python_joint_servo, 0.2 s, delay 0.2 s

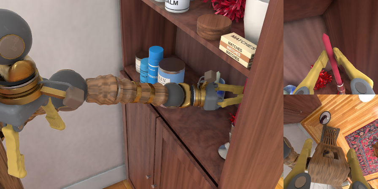R joints 149 -10 73 44 150 114 -122, 361 61 1315, 0 0 -100, 0 -100 0, 100. L joints 128 -5 -45 81 -8 36 -137, 701 506 1193, 93 37 0, 37 -93 -1, 13. Torso joints 352. Camera 651 -195 1697, -28 74 -62, 94 35 0
right.servo_j([2.607, -0.176, 1.280, 0.766, 2.616, 1.985, -2.122])
right.gripper.move(0.100)
left.servo_j([2.242, -0.086, -0.781, 1.413, -0.147, 0.632, -2.388])
left.gripper.move(0.013)
torso.move(0.352)

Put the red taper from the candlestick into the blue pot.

right.servo_j([2.607, -0.176, 1.280, 0.764, 2.616, 1.986, -2.123])
left.servo_j([2.252, -0.089, -0.783, 1.410, -0.158, 0.616, -2.409])
left.gripper.move(0.000)
